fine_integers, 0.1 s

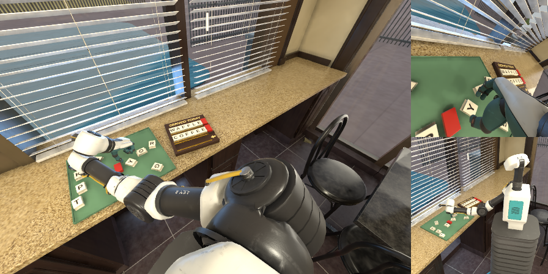R 609 -238 73, -2 4 -100, 27 -96 -4, 42, tips 15 18 124, 24 75 125, 6 75 125, -10 40 66, -21 39 60. Base. Head -56 46. Camera 38 -70 676, 39 -58 -72, -83 -56 0
60928,-23786,7342,-30708,-4165,181,4241,1500,1789,12392,2357,7522,12530,622,7539,12527,-983,4046,6576,-2132,3941,5973,0,0,0,-9776,8004

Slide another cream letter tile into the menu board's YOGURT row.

60683,-24104,6590,-30939,-4196,159,4229,1509,1768,12393,2356,7539,12532,620,7515,12511,-986,4043,6629,-2147,3892,6015,0,-11,2,-9751,7997
